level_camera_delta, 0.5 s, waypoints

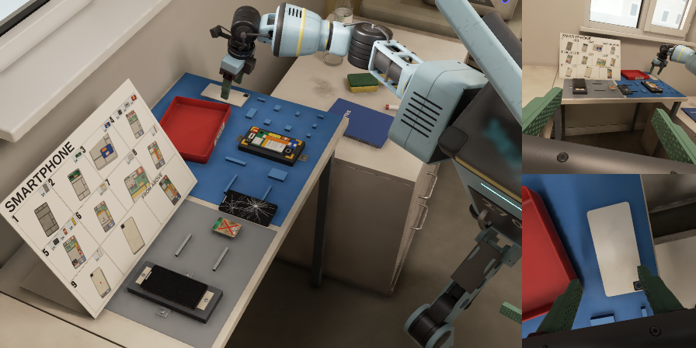R -85 1029 1364, -21 97 8, 42 1 91, 68. L 341 829 486, -77 7 64, 64 9 76, 110. Base. Camera 1081, 0 71 71, 100 1 0

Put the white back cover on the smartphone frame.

R478519529498500493500 L500500500 B500500500
